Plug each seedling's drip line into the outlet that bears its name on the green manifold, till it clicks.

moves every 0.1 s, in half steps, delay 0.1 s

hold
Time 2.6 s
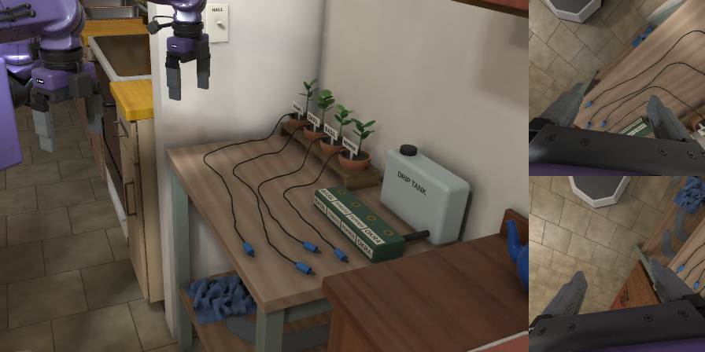C527 R417592467500600500552500586094e351546416 L458595548500600500552500585094e380526520

Le497494511
Le493488527
Le491482538
hold
hold
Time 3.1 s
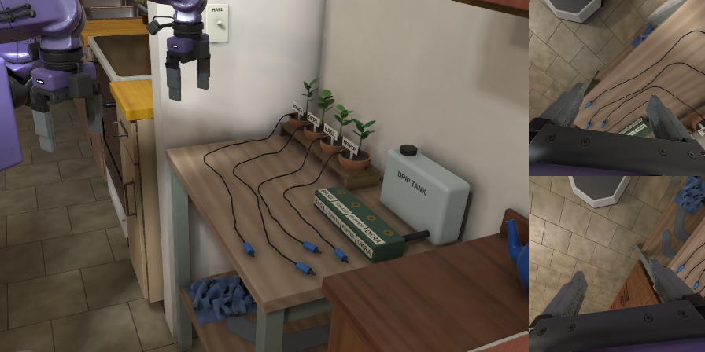C527 R417592467500600500552500586094e351546416 L458595548500600500552500585094e380525523

hold
hold
hold
B504500505
B511500515
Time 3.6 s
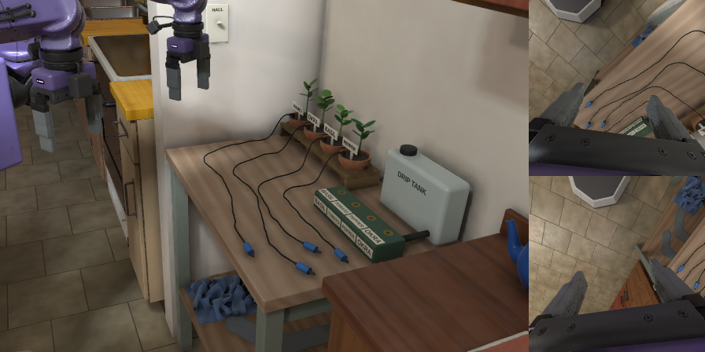C527 R417592467500600500552500586094e351546416 L458595548500600500552500585094e379524525

B521501528
L505502501 B530501541
B539502551
R505502501 B546502560
L501502502 B552503568
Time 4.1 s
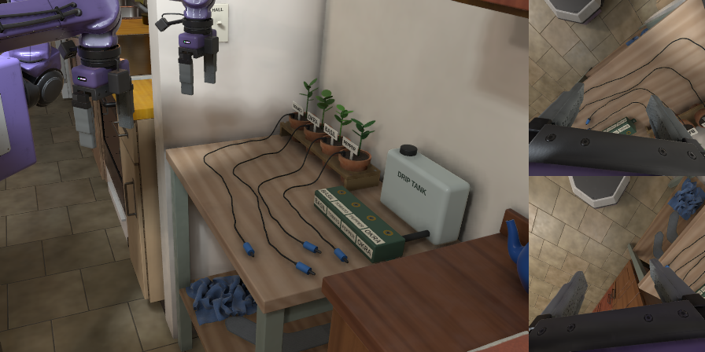C527 R434592474500600500540500592094e372546414 L464595560500600500540500592094e387524526

R502500503 B556504574
B559504578
L500502504 B560504578
B560504578
B557504576
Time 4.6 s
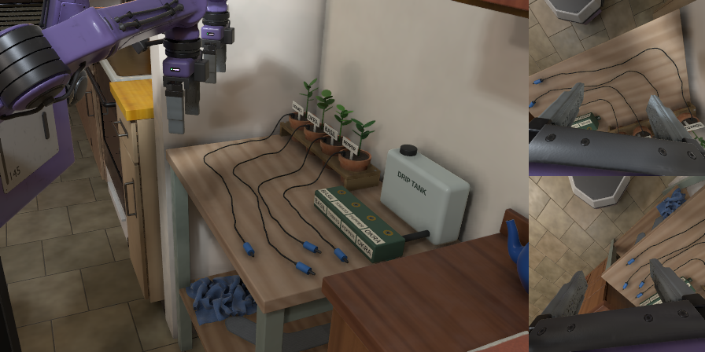C527 R466592495500600500513500599094e421546420 L471595586500600500513500599094e406523532

B553504570
B548503563
L497498499 B542503554
B534502543
R496498498 B525501531
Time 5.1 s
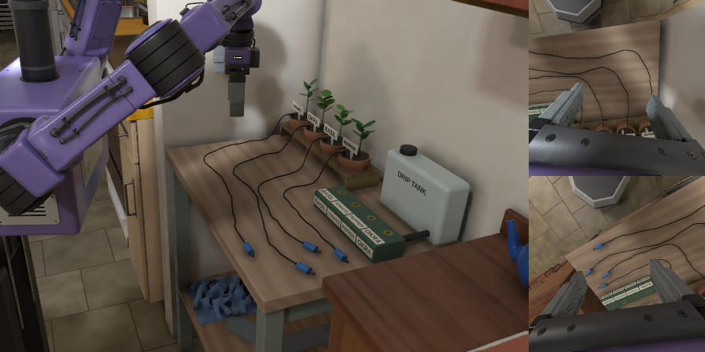C527 R488592520500600500489500599094e464546438 L471595610500600500489500599094e421523542

L498498497 B515501518
hold
R494498494 L497496495
hold
hold
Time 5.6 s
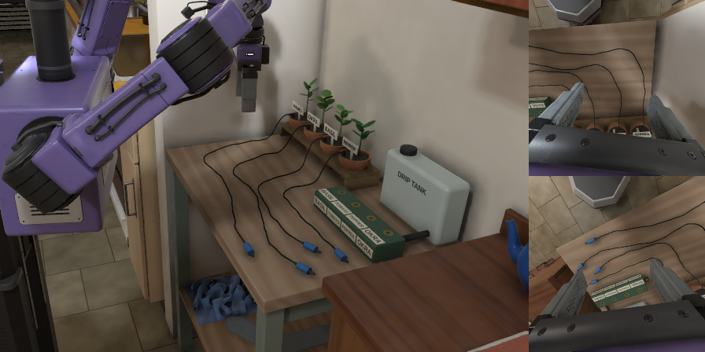C527 R491592525500600500485500599094e474546443 L471595613500600500485500599094e425524545

hold
hold
hold
hold
hold
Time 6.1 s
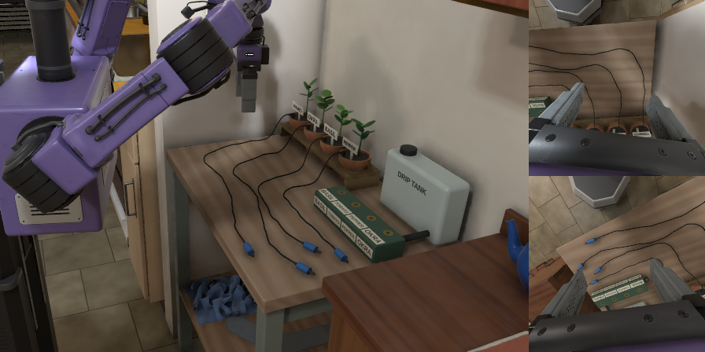C527 R491592525500600500485500599094e474546443 L471595614500600500485500599094e425524545

hold
hold
R507506496499504498460 B500500500
R515516491500510496460
R531532481497520490460
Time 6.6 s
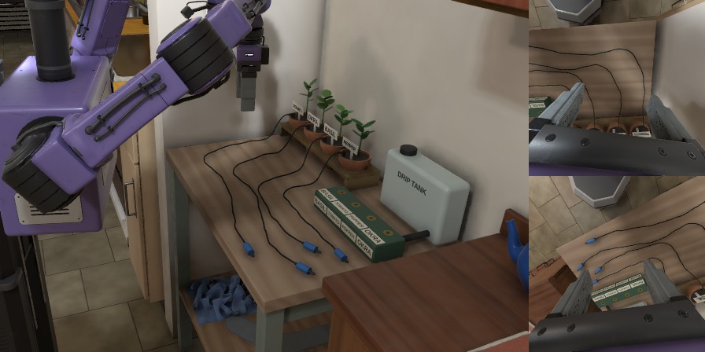C527 R491593525500600500486500599061e474546443 L471595614500600500485500599094e425524545

R548550471496530486478
R564572463494538483500
R576592456494542478500
R583610452494544478500
R584622449494546478500
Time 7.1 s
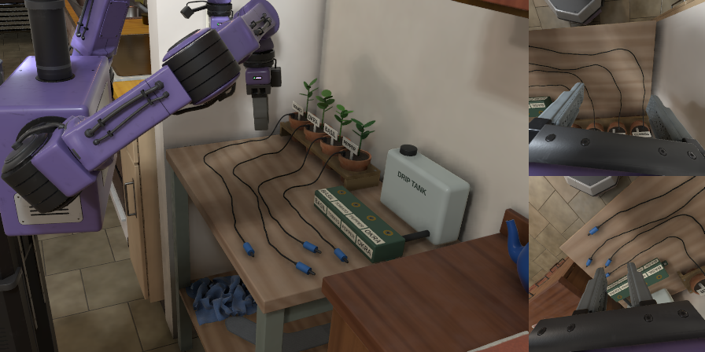C527 R502605519511599495508504600032e477549440 L471595614500600500485500599094e425524545

R584628449494546478500
R585630451493548476500
R583630452493546476500
R580630454493546476500
R568630459493546476500
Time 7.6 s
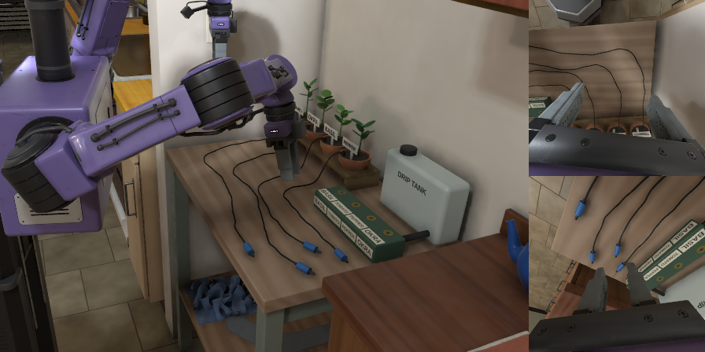C527 R519631509522596485540505591032e483559438 L471595614500600500485500599094e425524545

R558628465493546476500
R544616473494542478500
R534600482496534481500
R520574490496524486500
R509552495498514492500
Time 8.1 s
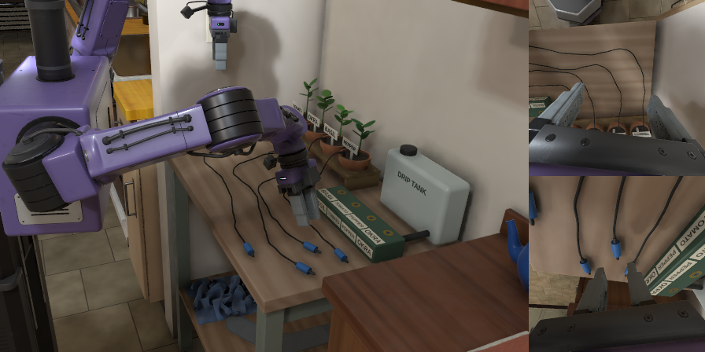C527 R530654502529592473565501576032e487571444 L471595614500600500485500599094e425524545

R503528498500508496500
hold
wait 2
R500500500
hold
R500508500
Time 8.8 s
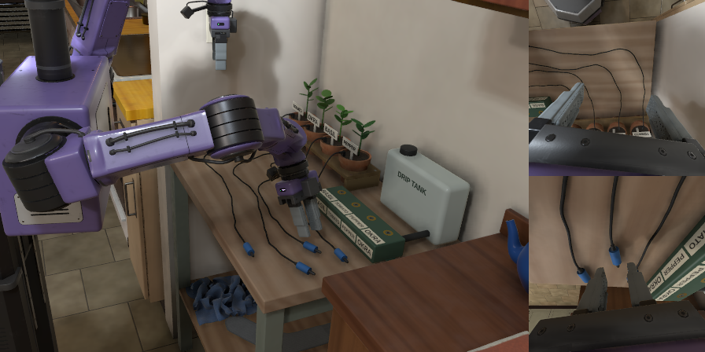C527 R530659502530591471569500572032e487575446 L471595614500600500485500599094e425524545

R500522500
R500536500
R500546500
R500546500
R498536501
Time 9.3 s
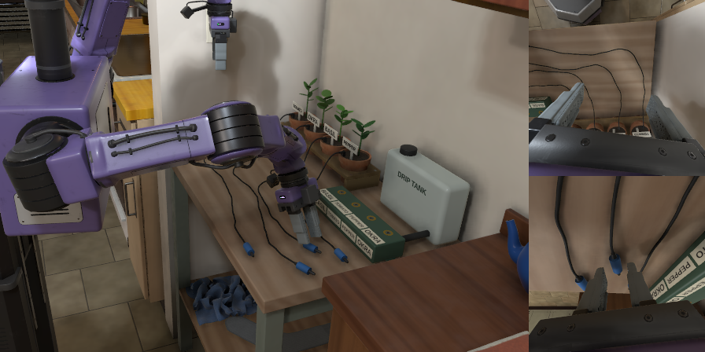C527 R531665502530591471569500572032e488578447 L471595614500600500485500599094e425524545

R498524501
hold
hold
hold
R500500500500500500468
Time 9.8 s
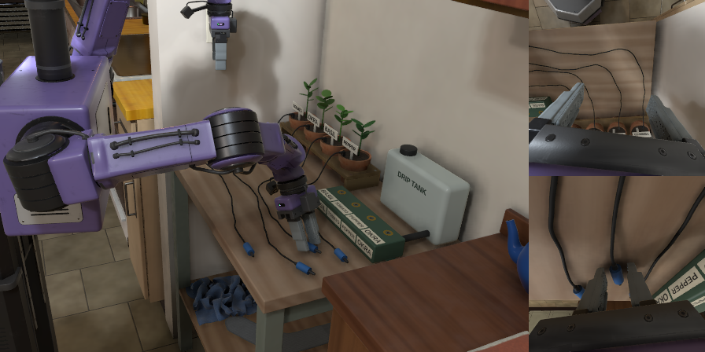C527 R530669502530591471569500572032e488581448 L471595614500600500485500599094e425524545

hold
hold
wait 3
R499490498
R500478500504502500500
R503456505513510499500
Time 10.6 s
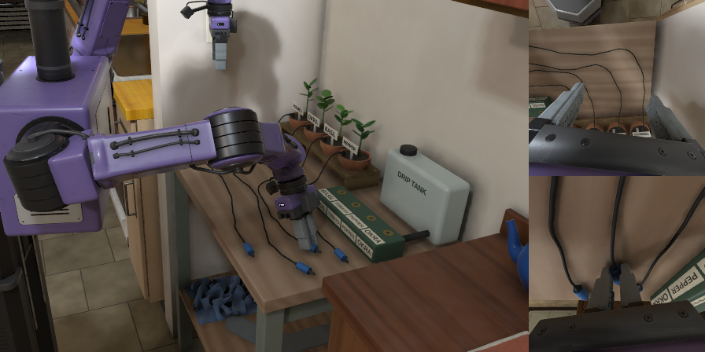C527 R530668502530591471569500572015e488581448 L471595614500600500485500599094e425524545

R506436513526522496500
R509418527542536496500
R515410540555546495500
R524412558566552493500
R530420576570556492500
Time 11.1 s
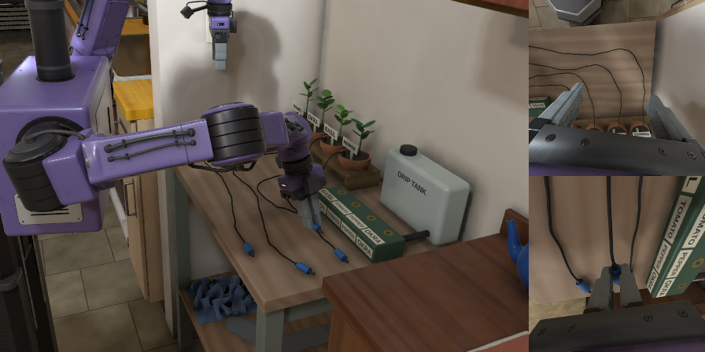C527 R532655507529595487582482555015e488576440 L471595614500600500485500599094e425524545

R533436590573558493500
R540450600575558492500
R542468603575558492500
R543480605574558490500
R541492602574558490500e506566517
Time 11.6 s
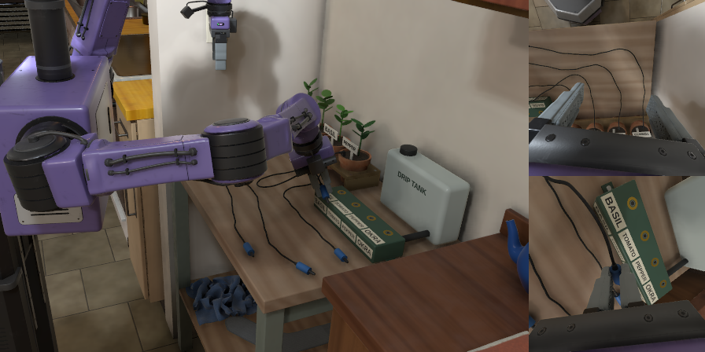C527 R539643525536591522592462505015e489580435 L471595614500600500485500599094e425524545

R539496598574558490500e504570519
R539502591575558489500e499574522
R540506581575558489500e496578524
R543514570575558489500
R541522559574558490500
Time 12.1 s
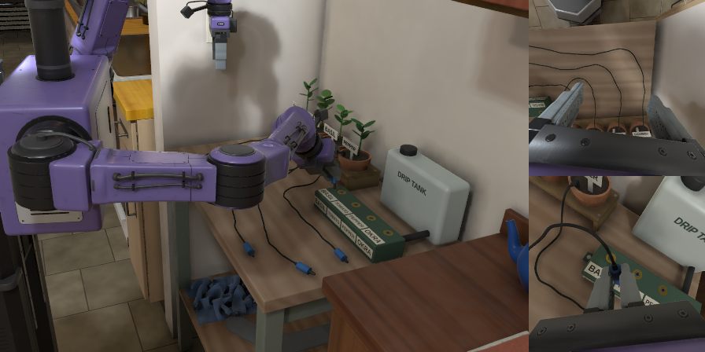C527 R548643543555571544580468450015e490593439 L471595614500600500485500599094e425523545

R536526544571554490500
R528528530565550491500
R518524517551540492500
R508518509538530493500
hold
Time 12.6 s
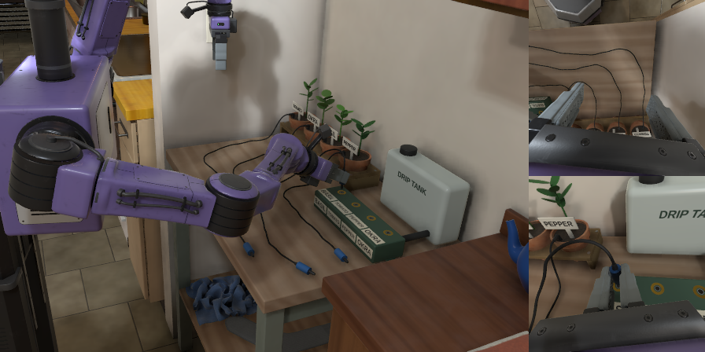C527 R554648550575546547556495417015e486610445 L471595614500600500485500599094e425523545

R499506503511508498500
hold
hold
hold
R502504499
R502508499
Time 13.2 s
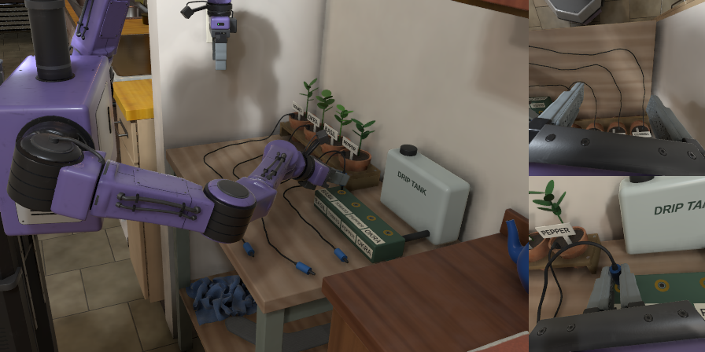C527 R554649551578542546551500414015e485613447 L471595614500600500485500599094e425523545

R502512499
R500516500
R500518500
R497522499
R499524498499500503500
